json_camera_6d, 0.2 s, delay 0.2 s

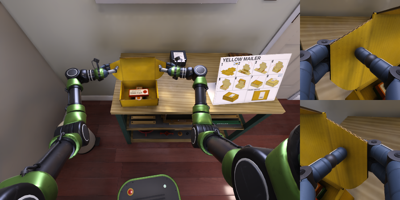R 76 -213 868, -61 -43 66, 79 -34 51, 9, tips 0 -13 145, 12 13 147, -12 13 146. L -221 -204 861, 55 -46 69, 83 29 -47, 13, tips 0 15 145, 12 -15 147, -12 -15 147. Base. Head -8 55. Camera 764, 0 -57 -82
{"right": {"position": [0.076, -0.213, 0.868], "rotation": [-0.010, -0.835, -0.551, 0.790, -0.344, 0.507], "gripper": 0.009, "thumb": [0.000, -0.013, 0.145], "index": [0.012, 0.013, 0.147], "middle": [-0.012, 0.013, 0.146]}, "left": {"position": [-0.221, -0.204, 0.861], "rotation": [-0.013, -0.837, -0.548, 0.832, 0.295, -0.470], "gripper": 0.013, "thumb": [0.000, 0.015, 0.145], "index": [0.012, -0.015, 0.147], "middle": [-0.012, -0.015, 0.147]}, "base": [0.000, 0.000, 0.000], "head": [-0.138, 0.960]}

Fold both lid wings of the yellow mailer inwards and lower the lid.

{"right": {"position": [0.077, -0.213, 0.868], "rotation": [-0.015, -0.835, -0.550, 0.797, -0.342, 0.498], "gripper": 0.000, "thumb": [0.000, -0.002, 0.140], "index": [0.012, 0.004, 0.143], "middle": [-0.012, 0.005, 0.143]}, "left": {"position": [-0.220, -0.203, 0.861], "rotation": [-0.014, -0.837, -0.547, 0.835, 0.291, -0.467], "gripper": 0.000, "thumb": [0.000, 0.004, 0.140], "index": [0.012, -0.006, 0.143], "middle": [-0.012, -0.005, 0.143]}, "base": [0.000, 0.000, 0.000], "head": [-0.139, 0.960]}
